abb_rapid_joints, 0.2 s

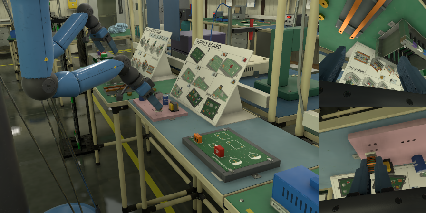R joints -25 -12 107 -20 -63 33, 470 -109 54, 60 -6 -80, 8 100 -1, 13. L joints 23 -7 135 0 -98 1, 430 364 214, 47 19 -86, -40 92 -1, 94. Torso joints 741. Camera -10 -1148 468, 40 85 -34, 90 -44 -4
T_ROB_R: MoveAbsJ [-24.8,-11.7,106.7,-19.7,-63.4,33.4], vmax, fine, tool0;
T_ROB_R: g_MoveTo 12.9;
T_ROB_L: MoveAbsJ [23.1,-6.8,134.8,0.3,-97.6,0.6], vmax, fine, tool0;
T_ROB_L: g_MoveTo 94.0;
Set_torso [740.5];

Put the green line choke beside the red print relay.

T_ROB_R: MoveAbsJ [-21.5,-11.6,110.8,-21.5,-69.1,36.5], vmax, fine, tool0;
T_ROB_R: g_MoveTo 0.0;
